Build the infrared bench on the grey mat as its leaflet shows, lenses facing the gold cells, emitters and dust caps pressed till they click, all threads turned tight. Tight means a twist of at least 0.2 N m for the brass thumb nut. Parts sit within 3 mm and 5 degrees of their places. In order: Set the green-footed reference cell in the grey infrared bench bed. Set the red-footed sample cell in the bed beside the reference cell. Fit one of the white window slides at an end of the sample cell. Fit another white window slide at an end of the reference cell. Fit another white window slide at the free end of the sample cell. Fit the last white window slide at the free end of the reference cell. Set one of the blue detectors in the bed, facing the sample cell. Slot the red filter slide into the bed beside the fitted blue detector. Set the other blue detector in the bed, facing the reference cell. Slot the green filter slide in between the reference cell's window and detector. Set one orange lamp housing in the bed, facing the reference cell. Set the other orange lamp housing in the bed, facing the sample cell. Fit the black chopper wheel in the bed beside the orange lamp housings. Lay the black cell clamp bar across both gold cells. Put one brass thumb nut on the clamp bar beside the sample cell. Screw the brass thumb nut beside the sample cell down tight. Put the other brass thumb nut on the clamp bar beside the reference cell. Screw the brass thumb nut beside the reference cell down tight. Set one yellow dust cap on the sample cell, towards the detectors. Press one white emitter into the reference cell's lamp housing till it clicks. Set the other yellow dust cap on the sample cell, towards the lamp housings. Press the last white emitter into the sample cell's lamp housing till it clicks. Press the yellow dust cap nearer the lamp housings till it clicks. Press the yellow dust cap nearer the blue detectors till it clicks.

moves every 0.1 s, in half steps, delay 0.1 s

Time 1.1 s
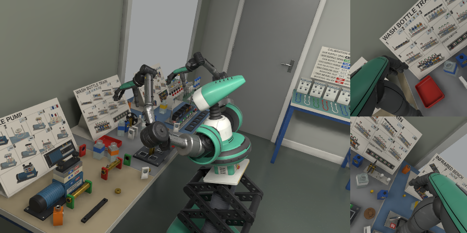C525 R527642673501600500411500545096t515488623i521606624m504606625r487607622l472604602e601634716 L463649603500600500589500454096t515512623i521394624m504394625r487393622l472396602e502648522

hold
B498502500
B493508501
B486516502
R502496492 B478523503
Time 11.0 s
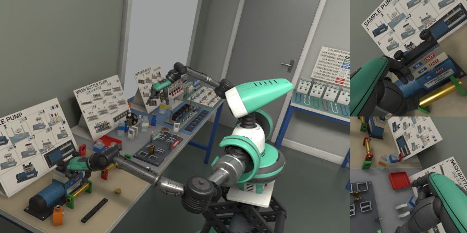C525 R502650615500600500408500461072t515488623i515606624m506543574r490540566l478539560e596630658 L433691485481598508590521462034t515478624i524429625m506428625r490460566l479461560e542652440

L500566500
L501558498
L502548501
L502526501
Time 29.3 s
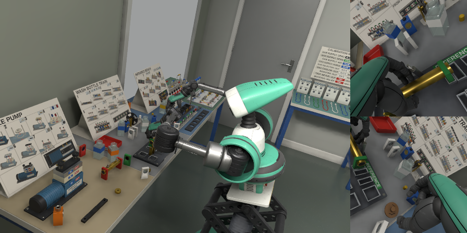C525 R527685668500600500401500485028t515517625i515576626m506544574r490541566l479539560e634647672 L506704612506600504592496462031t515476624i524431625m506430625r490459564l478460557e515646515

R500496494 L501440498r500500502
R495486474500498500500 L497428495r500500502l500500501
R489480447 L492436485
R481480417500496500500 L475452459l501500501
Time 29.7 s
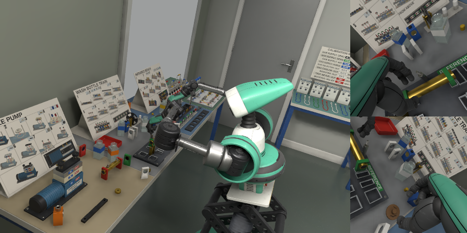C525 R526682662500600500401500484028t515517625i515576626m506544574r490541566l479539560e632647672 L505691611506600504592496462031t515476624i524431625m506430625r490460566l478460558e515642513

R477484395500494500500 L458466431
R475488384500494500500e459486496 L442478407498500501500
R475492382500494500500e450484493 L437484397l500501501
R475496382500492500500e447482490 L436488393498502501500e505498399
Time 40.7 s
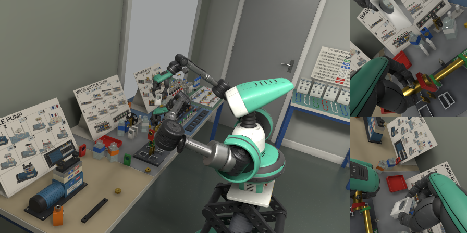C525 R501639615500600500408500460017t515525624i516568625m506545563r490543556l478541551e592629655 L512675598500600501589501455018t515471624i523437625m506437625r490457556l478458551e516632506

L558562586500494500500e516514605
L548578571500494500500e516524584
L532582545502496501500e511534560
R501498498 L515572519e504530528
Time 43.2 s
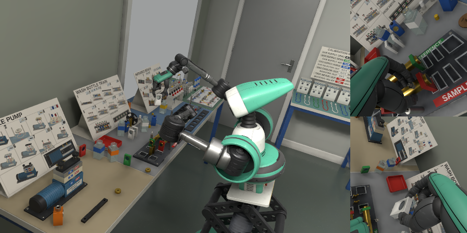C525 R502639615500600500408500460017t515525624i516568625m506545563r490543556l478541551e592629655 L524702617500600493591498459018t515471624i523437625m506437625r490457556l478458551e520641528

L500508500
L500510500
L502510499
L502506499t502478492i499510497
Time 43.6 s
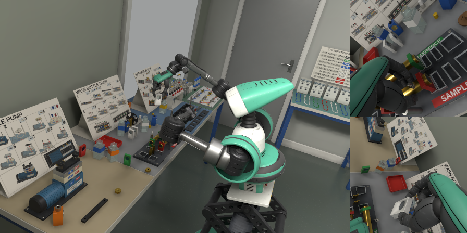C525 R502638614500600501408500460017t515525624i516568625m506545563r490543556l478541551e592629655 L524704617499600494591498459018t515471624i523437625m506437625r490457556l478458551e520642529

hold
L500498500
hold
hold
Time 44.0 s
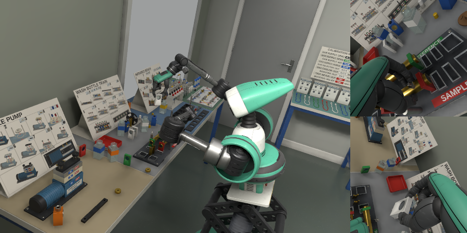C525 R502639615500600500408500460017t515525624i516568625m506545563r490543556l478541551e592629655 L524704617500600493591498459018t515471624i524437625m506437625r490457556l478458551e520642529

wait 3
Lt501488497i499506499m500506498
Lt500499500i500501500m500501500
Lt500501500i500499500m500499500
Lt500501500i500498500m500499500
Lt500501500i500498500m500498500
Lt500502500i500497500m500497500
Lt500504500i500495500m500495500r500502502l500501501
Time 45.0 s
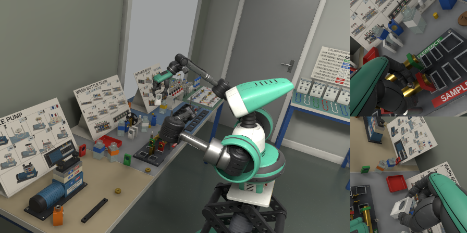C525 R502639615500600500408500460017t515525624i516568625m506545563r490543556l478541551e592629655 L524704617500600493591498459024t514474624i524434626m506434626r490457556l478458551e520642529

Lr500502506l501502505
Lt501501500r500502505l500501503
L502500499l501501505
Lr500499504l501501504
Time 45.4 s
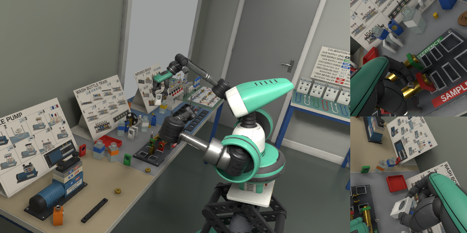C525 R502639615500600500408500460017t515525624i516568625m506545563r490543556l478541551e592629655 L524704617500600493591498459031t515476624i524430626m506430626r490460561l478460555e520642529

L500500500r500500504
L498488499r500499503l500500502
L500464500r500500502l500500501
L492442491
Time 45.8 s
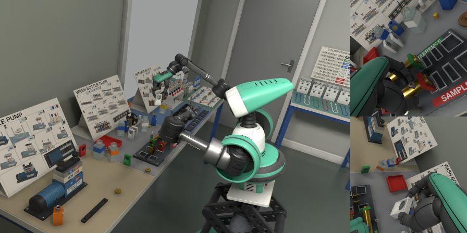C525 R501639615500600500408500460017t515525624i516568625m506545563r490543556l478541551e592629655 L524701617500600493591498459031t515476624i524430626m506430626r490459565l479461559e520641528

L478426477502496501500
L457428456502490499500e488468450
L437444437504486499500e483472430
L426462427506484500500
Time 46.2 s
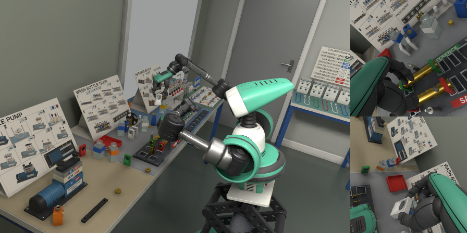C525 R502639615500600500408500460017t515525624i516568625m506545563r490543556l478541551e592629655 L515687608500600496594498465031t515476624i524430626m506430626r490460566l479461559e517635518

L421478424506484500500
L429492431504486499500
L447504446502488501500
L468506467502492501500
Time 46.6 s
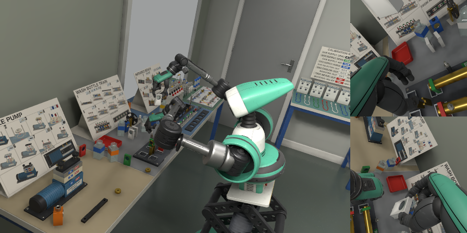C525 R501639614500600500408500460017t515525624i516568625m506545563r490543556l478541551e592629655 L501685595500600499597499475031t515476624i524430626m506430626r490460566l479461559e514636503

L485504487
L497500497
hold
hold
B501500499
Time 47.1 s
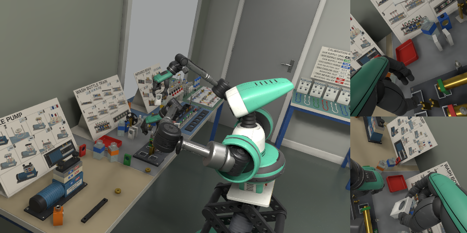C525 R502639615500600500408500460017t515525624i516568625m506545563r490543556l478541551e592629655 L499685593500600500597500476031t515476624i524430626m506430626r490460566l479461559e514637501

B506500494
B513500486
Rt503519495 B520500478
B525500472
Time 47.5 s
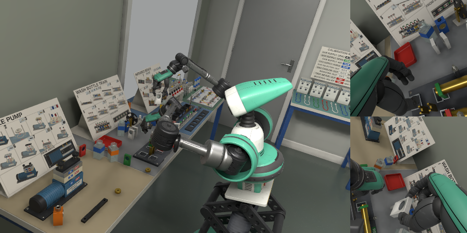C525 R501638621500600501407500463017t516525624i516568625m506545563r490543556l478541551e592629658 L497685599500600500596500473031t515476624i524430626m506430626r490460566l479461559e508637507

B530499468
B532499465
B533499464
B532499464
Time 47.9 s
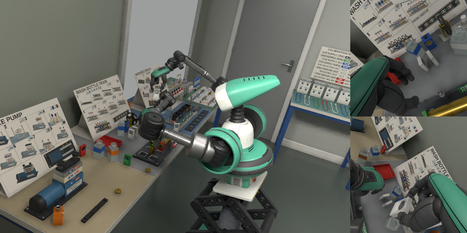C525 R497639642500600500403500474017t517524624i516568625m506545563r490543556l478541551e592629667 L491685621500600500592500462031t515476624i524430626m506430626r490460566l479461559e494637525

B530499467
B526500471
B520500477
B514500484
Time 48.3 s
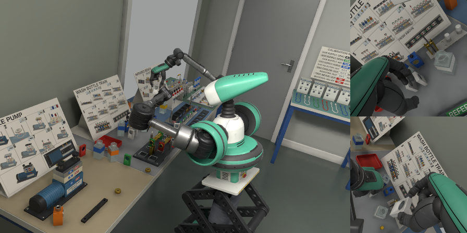C525 R496639656500600500402500481017t517524624i516568625m506545563r490543556l478541551e593629675 L488686635501600500589499455031t515476624i524430626m506430626r490460566l479461559e483637542

B507500492
Rt500520495
hold
hold
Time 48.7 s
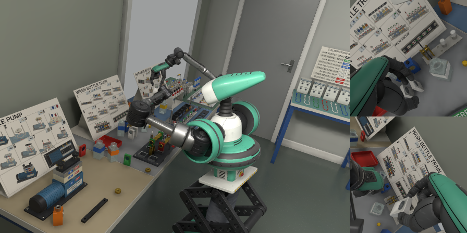C525 R496639658500600500401500483017t516524624i516568625m506545563r490543556l478541551e594629676 L489685638500600500589500454031t515476624i524430626m506430626r490460566l479461559e482637545

hold
hold
hold
R500500500e502496501 L500500500e502496501
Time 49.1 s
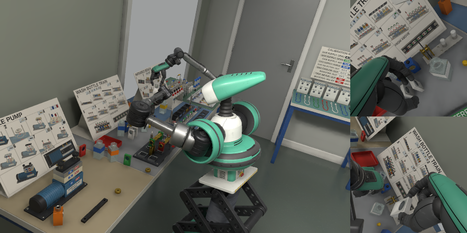C525 R496639658500600500401500483017t515524624i516568625m506545563r490543556l478541551e593629676 L488685638500600500589500454031t515476624i524430626m506430626r490460566l479461559e482637545

Re506490500 L501502498e504490499
R501500498e509484498 Le507482498
R502502499e511480497 Le509478498
Re513478498 Le511474499
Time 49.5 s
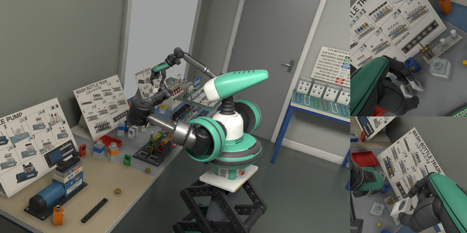C525 R496639658500600501401500483017t515524624i516568625m506545563r490543556l478541551e595626675 L488685638500600500589500454031t515476624i524430626m506430626r490460566l479461559e483634544

Re514474496 Le511472499
Re511476497 L500500500e511476499
R500502500e509476497 Le511476499
Re510474495 Le511474499
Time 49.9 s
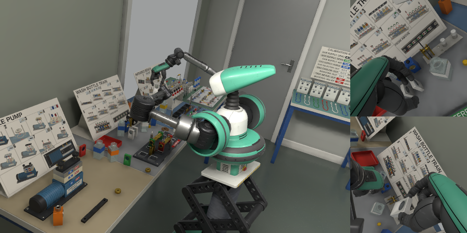C525 R496639658500600500401500483017t515524624i516568625m506545563r490543556l478541551e598620675 L488685638500600500589499454031t515476624i524430626m506430626r490460566l479461559e485628544

R501498498e507480496 L501500498e508480500
Re505488497 L500498500e506488500
Le503494503
L500498500
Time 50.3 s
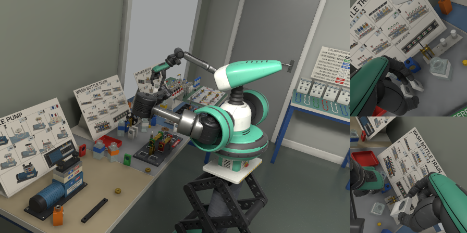C525 R496639658500600500401500483017t515524624i516568625m506545563r490543556l478541551e599617674 L488686638500600500589499454031t515476624i524430626m506430626r490460566l479461559e487624544

hold
hold
hold
hold
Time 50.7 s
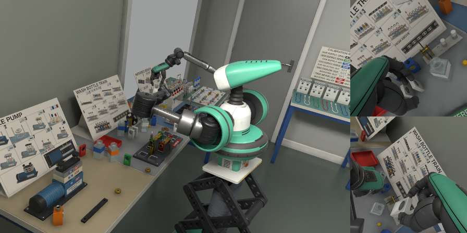C525 R496639658500600500401500483017t515524624i516568625m506545563r490543556l478541551e599618674 L488685638501600500589499454031t515476624i524430626m506430626r490460566l479461559e486625544

Lt500502500i500498500m500501499
Lt500510502i499488502m500511492
Lt500522502i497476501m499520477
Lt500529499i494473498m500523460
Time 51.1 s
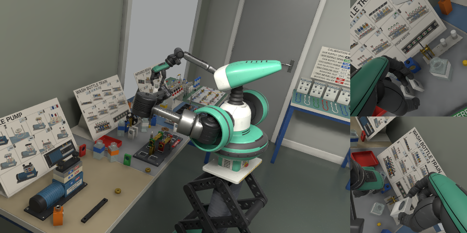C525 R496639658500600500401500483017t515524624i516568625m506545563r490543556l478541551e599618674 L488685638500600500589499454048t515492627i522411628m505448608r490460566l479461559e486625544

Rt503520494 Lt500525497i494478496m501513461
Li495488497m501504476
Lm500501491
Lm500500497
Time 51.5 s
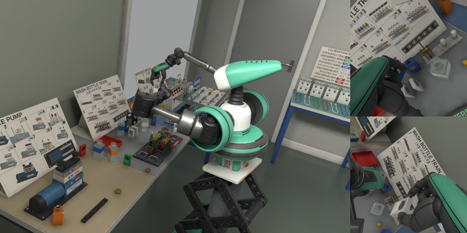C525 R496639658500600500401500483017t517525624i516568625m506545563r490543556l478541551e599618674 L488685638500600500589500454071t515512623i516395624m506456576r490460566l479461559e486625544

hold
R515496507500502500500 Lm500500499
R535492517500506500500
R560494531500510500500e563496519
R583502542500514500500e585506524 L502498501
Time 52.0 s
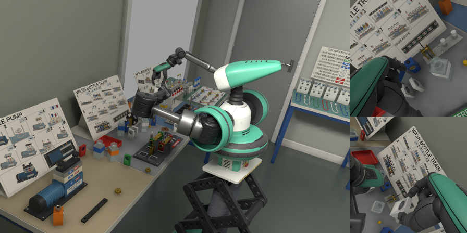C525 R501638660500600500401500486017t517525624i516568625m506545563r490543556l478541551e605618676 L488685638501600500589499454071t515512623i516395624m506456574r490460566l479461559e486625544

R596514550500516500500t501519495e596518523
R598526550500516500500e602520516
R594534549501516498500
R591546546499516498500
